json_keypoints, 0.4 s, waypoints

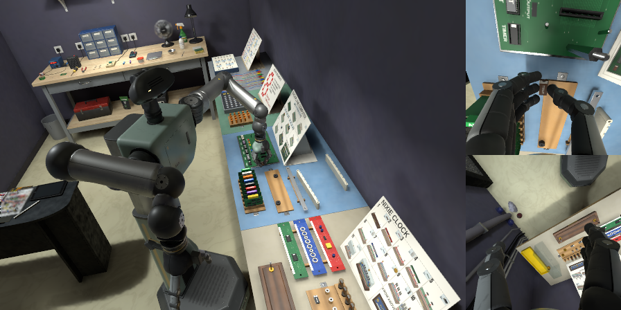R 429 -523 452, 0 0 -100, 0 100 0, 126, tips 0 -75 145, 23 74 147, 0 74 147, -23 74 147. L 319 443 71, -1 -2 -100, 88 48 -2, 12, tips 0 15 145, 23 -12 146, 0 -14 147, -23 -12 146. Base. Camera 789 -895 1188, -35 73 -59, 93 34 -13
{"right": {"points": [429.1, -523.3, 571.6, 428.8, -596.1, 451.5, 428.8, -450.0, 451.7], "thumb": [0.0, -75.3, 145.1], "index": [23.0, 73.6, 146.7], "middle": [0.0, 73.6, 146.7], "ring": [-23.0, 73.6, 146.7]}, "left": {"points": [320.5, 445.1, 191.2, 332.7, 450.7, 71.0, 305.1, 435.6, 71.6], "thumb": [0.0, 15.1, 145.1], "index": [23.0, -11.9, 145.9], "middle": [0.0, -14.1, 147.0], "ring": [-23.0, -12.1, 145.9]}, "base": [0.0, 0.0, 0.000]}

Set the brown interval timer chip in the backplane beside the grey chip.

{"right": {"points": [428.7, -523.4, 571.6, 428.2, -596.4, 451.6, 428.3, -450.3, 451.6]}, "left": {"points": [239.3, 478.7, 178.4, 248.8, 483.5, 58.1, 224.4, 470.7, 58.8], "thumb": [0.0, 13.0, 144.0], "index": [23.0, -12.1, 145.8], "middle": [0.0, -12.3, 146.0], "ring": [-23.0, -13.2, 146.9]}, "base": [0.0, -0.1, 0.000]}
